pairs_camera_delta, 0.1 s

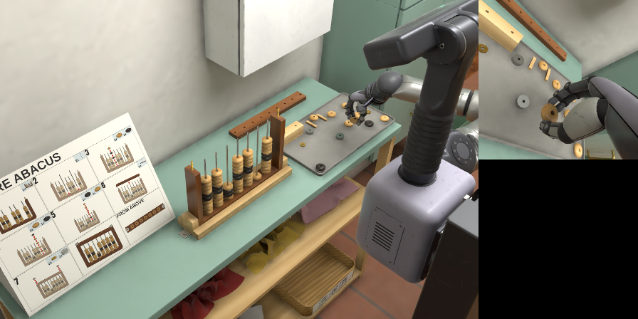R 339 -119 1642, 0 75 67, -44 -60 67, 22, tips 12 22 104, 20 57 105, 6 57 105, -8 34 50. Base. Camera 1086, 0 -75 -66

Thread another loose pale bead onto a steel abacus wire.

position x=-40 y=-2 z=-50 rotation rx=-0.1 ry=-1.9 rz=-2.4 grip=-15 thumb thumb_x=+1 thumb_y=+4 thumb_z=-1 index index_x=+0 index_y=-2 index_z=-1 middle middle_x=+0 middle_y=-1 middle_z=+0 ring ring_x=-1 ring_y=+1 ring_z=+0 | base forward=+0 left=+0 turn_left=+0.0
